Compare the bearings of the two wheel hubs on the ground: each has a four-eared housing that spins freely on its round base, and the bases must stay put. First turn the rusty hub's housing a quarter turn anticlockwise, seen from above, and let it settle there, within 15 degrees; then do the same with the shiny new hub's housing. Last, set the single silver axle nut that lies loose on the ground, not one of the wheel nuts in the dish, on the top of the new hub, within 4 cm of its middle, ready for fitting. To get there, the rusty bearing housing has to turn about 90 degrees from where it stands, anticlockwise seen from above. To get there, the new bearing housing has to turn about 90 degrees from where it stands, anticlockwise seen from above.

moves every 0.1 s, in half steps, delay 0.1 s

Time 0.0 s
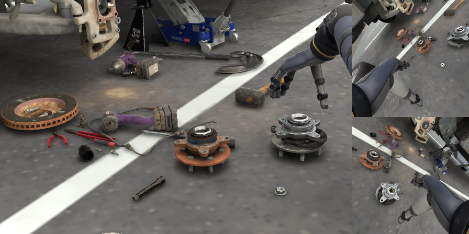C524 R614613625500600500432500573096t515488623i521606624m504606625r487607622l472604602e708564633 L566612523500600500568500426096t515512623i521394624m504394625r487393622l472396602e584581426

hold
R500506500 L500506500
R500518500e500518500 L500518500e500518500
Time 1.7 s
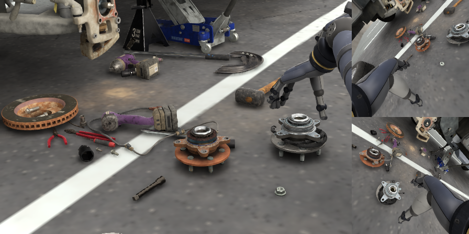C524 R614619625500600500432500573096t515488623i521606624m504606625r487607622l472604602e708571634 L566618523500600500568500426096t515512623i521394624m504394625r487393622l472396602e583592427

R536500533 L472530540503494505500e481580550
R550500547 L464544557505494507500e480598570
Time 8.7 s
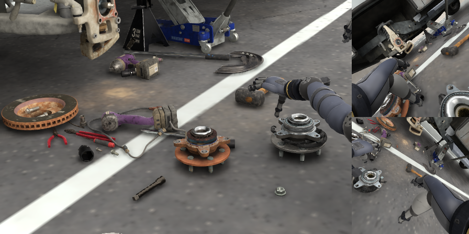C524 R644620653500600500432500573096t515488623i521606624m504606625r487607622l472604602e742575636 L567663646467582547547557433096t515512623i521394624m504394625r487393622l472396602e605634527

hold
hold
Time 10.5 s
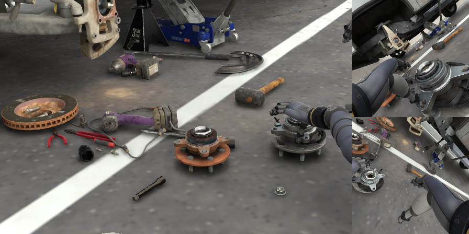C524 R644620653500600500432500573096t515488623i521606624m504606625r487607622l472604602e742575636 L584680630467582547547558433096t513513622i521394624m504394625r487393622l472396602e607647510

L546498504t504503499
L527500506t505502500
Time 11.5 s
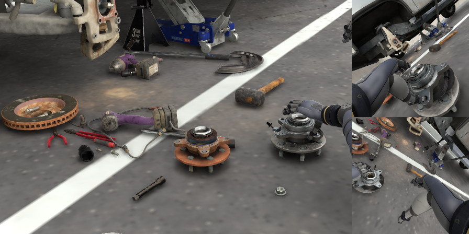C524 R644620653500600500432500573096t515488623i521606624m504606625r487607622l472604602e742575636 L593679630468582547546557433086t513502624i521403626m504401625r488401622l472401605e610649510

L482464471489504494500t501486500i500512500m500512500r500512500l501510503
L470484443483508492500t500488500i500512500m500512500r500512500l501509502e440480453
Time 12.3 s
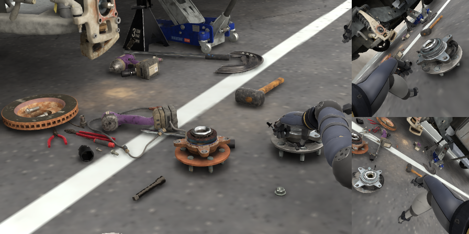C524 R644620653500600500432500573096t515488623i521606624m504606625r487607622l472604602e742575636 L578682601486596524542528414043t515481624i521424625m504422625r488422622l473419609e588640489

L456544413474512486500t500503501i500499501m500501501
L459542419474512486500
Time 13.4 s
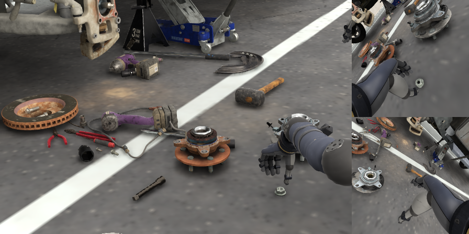C524 R644620653500600500432500573096t515488623i521606624m504606625r487607622l472604602e742575636 L567695575500600500532500405045t515483625i521423626m504423626r488422622l473420609e578627474

L500530500i500507500m500506500r500505500
L502540498t500495499i500507499m500506499r500505500l500505500
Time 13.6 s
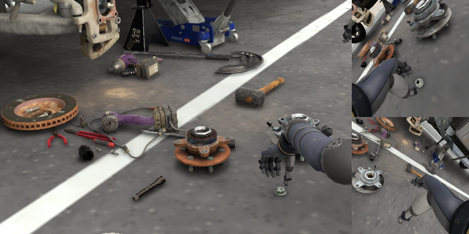C524 R644620653500600500432500573096t515488623i521606624m504606625r487607622l472604602e742575636 L566696576500600500532500405037t515479625i521428626m504427626r488426622l473424609e578627475

L500538500t500495500i500507500m500506500r500505500l500505500
L500530500i500507500m500506500r500505500l500505500
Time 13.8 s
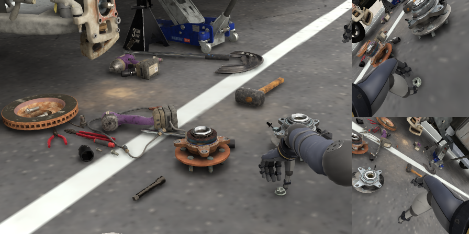C524 R644620653500600500432500573096t515488623i521606624m504606625r487607622l472604602e742575636 L567701575500600500532500405031t515477625i521431626m504430626r488428622l473426609e579629476

L500522500t500496500i500505500m500505500r500505500l500505500
L500516498t500495500i500502500m500506500r500505500l500505500
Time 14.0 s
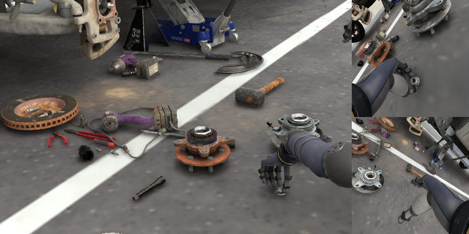C524 R644620653500600500432500573096t515488623i521606624m504606625r487607622l472604602e742575636 L566704576500600500532500405024t515474625i521436626m504434626r488431622l473430609e580630477

L500508500t499495500m500506500r500505500l500505500
Lt499499500i500502500m500501500r500506500l500505500
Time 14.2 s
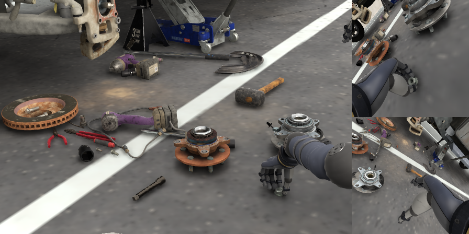C524 R644620653500600500432500573096t515488623i521606624m504606625r487607622l472604602e742575636 L567706575500600500532500405020t516472625i521438626m504437626r488435622l473433609e580631477

Lt500495498i500504499m500500499r500508500l500508500
L500502498t501490497i500506498m500501499
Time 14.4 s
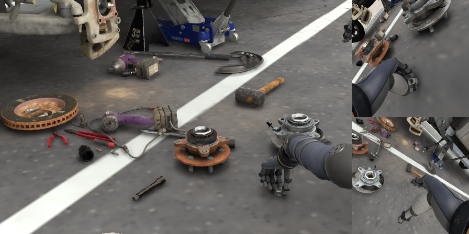C524 R644620653500600500432500573096t515488623i521606624m504606625r487607622l472604602e742575636 L567706576500600500532500405019t515473625i521438626m504439626r488438622l473436609e580631477

Lt501487496i500506498m500502499l500504500
Lt500490497i500504498
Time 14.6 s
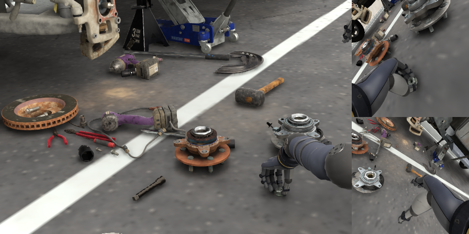C524 R644620653500600500432500573096t515488623i521606624m504606625r487607622l472604602e742575636 L567706575500600500532500405018t516471624i521440625m504438625r488443622l473441609e580631477

L500494500t500493498i500503499
L500484500i500504499
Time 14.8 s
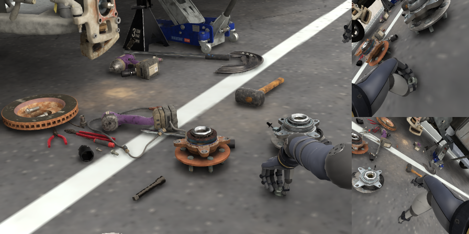C524 R644620653500600500432500573096t515488623i521606624m504606625r487607622l472604602e742575636 L567706575500600500532500405017t516470624i521440625m504437625r488444622l473442609e580631477

L500470502t500494499
L500460502
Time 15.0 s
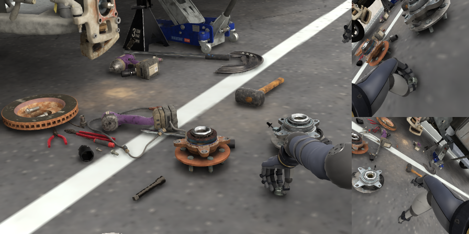C524 R644620653500600500432500573096t515488623i521606624m504606625r487607622l472604602e742575636 L567705575500600500532500405017t516470624i521439625m504437626r488444622l473442609e580631476

L503450508
L504446513
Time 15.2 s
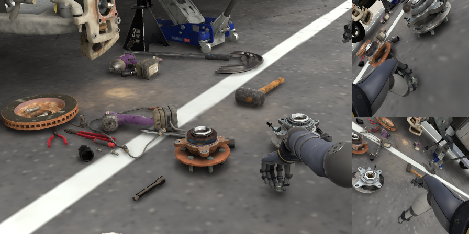C524 R644620653500600500432500573096t515488623i521606624m504606625r487607622l472604602e742575636 L567701576500600500532500405017t515470624i521440625m504437626r488444622l473442609e579629476

L504456513
L505474509
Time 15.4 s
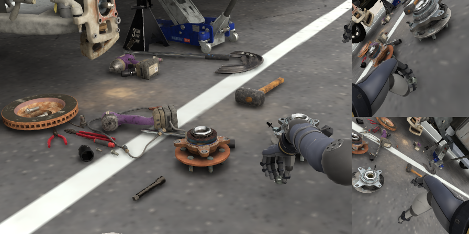C524 R644620653500600500432500573096t515488623i521606624m504606625r487607622l472604602e742575636 L567695577500600500532500405017t515470624i521440625m504437626r488444622l473442609e578628476

L503488505
hold
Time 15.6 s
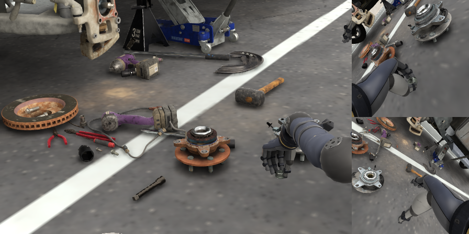C524 R644620653500600500432500573096t515488623i521606624m504606625r487607622l472604602e742575636 L568692578500600500532500405017t515470624i521440625m504437626r488444622l473442609e577627476

hold
hold
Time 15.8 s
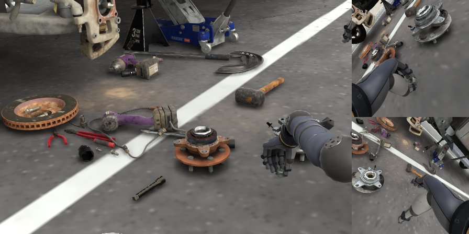C524 R644620653500600500432500573096t515488623i521606624m504606625r487607622l472604602e742575636 L568691578500600500532500405017t515470624i521440625m504437626r488444622l473442609e577627476

L503490508
L507480519500502500500
L516466541500504500500
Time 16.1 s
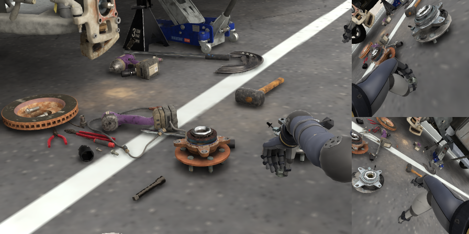C524 R644620653500600500432500573096t515488623i521606624m504606625r487607622l472604602e742575636 L568690579500600500532500405017t515470624i521440625m504437626r488444622l473442609e577627477

L524460558500504500500
L532452575500504500500e500490569
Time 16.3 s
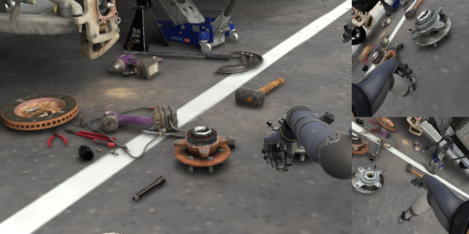C524 R644620653500600500432500573096t515488623i521606624m504606625r487607622l472604602e742575636 L570687582500600500531500405017t515470624i521440625m504437626r488444622l473442609e577626480

L535452584500506500500e503486579
L536454590500506500500
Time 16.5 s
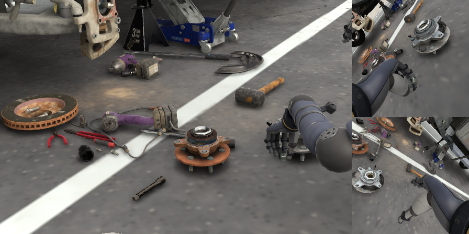C524 R644620653500600500432500573096t515488623i521606624m504606625r487607622l472604602e742575636 L573682590500600500530500404017t515470624i521440625m504437626r488444622l473442609e577625487

L538458590500506500500
L539458592500506500500
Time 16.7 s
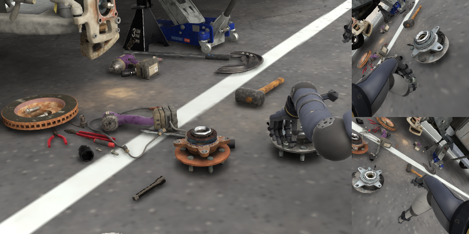C524 R644620653500600500432500573096t515488623i521606624m504606625r487607622l472604602e742575636 L577677600500600500527500404017t515470624i521440625m504437626r488444622l473442609e578624497

L537462592502506500500
L537466594t501494498m500504498
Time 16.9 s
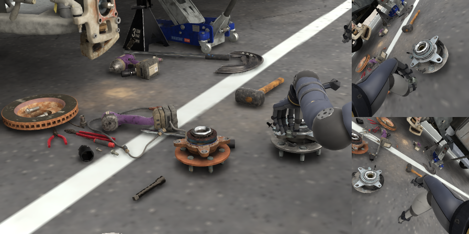C524 R644620653500600500432500573096t515488623i521606624m504606625r487607622l472604602e742575636 L581673610500600499525499403017t515470624i521440625m504437626r488444622l473442609e581623507

L539472594500504500500t501492498
L539484594500506502500t501491498i499505499m501505498
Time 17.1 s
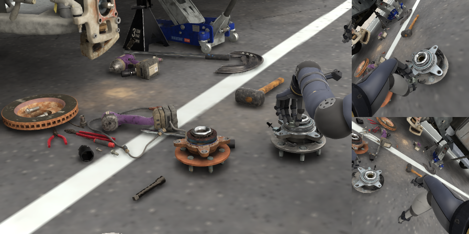C524 R644620653500600500432500573096t515488623i521606624m504606625r487607622l472604602e742575636 L585669620501600500523500403017t515470624i521440625m504437625r488444622l473442609e585621516

L536500588502506502500t501490497i499505498
L528522562502504500500
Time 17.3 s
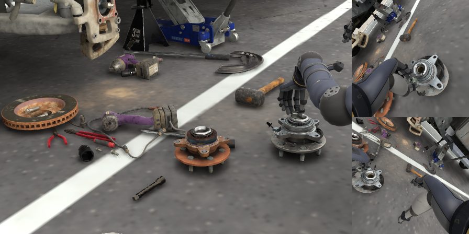C524 R644620653500600500432500573096t515488623i521606624m504606625r487607622l472604602e742575636 L589667631500600499521499402016t516470624i521440625m504438625r488444622l473442609e591618527

L515538534502502500500
L504536515
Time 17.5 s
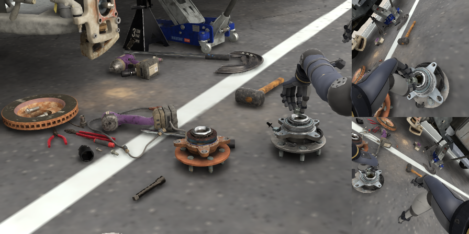C524 R644620653500600500432500573096t515488623i521606624m504606625r487607622l472604602e742575636 L593669638500600499519499402016t516470624i521440625m504438625r488444622l473442609e597617535

L499524504t500493499
L500512500t500494499i500504499m500504499
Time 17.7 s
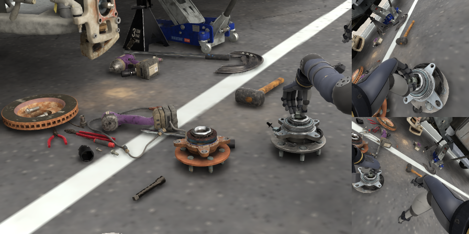C524 R644620653500600500432500573096t515488623i521606624m504606625r487607622l472604602e742575636 L593673640500600500519500402016t516470624i521440625m504438625r488444622l473442609e600617537

hold
Li500503499m500503499
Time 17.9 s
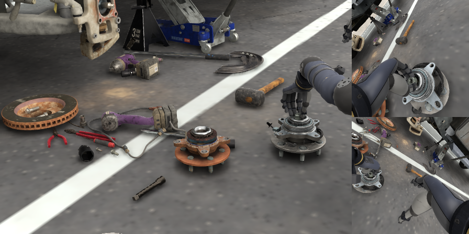C524 R644620653500600500432500573096t515488623i521606624m504606625r487607622l472604602e742575636 L593675640500600500519500402017t516471624i521440625m504438625r488444622l473442609e601618537

L498502498
Lt500495498i500502499m500502499
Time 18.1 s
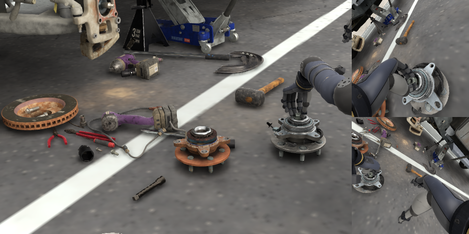C524 R644620653500600500432500573096t515488623i521606624m504606625r487607622l472604602e742575636 L594675640500600500519500402017t516471624i521440625m504438625r488444622l473442609e601618537

Lt500498500i500501500m500501500
L500500500t500501500i500499500m500499500r500499500l500499500
